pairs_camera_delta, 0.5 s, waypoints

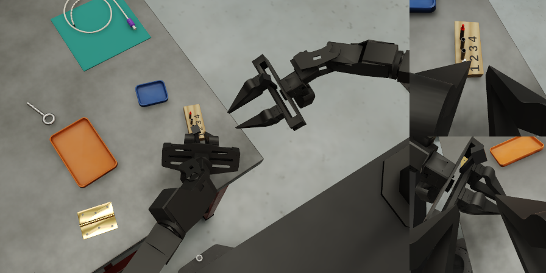R 64 -36 715, -80 51 32, -42 -85 31, 33. L -9 0 809, -1 -41 91, 100 7 4, 15. Camera 845, 7 -36 -93

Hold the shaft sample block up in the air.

R: position x=+0 y=+0 z=+0 rotation rx=-0.1 ry=+0.0 rz=+0.1 | L: position x=-4 y=+0 z=+43 rotation rx=-0.5 ry=-4.6 rz=-12.6 grip=+51
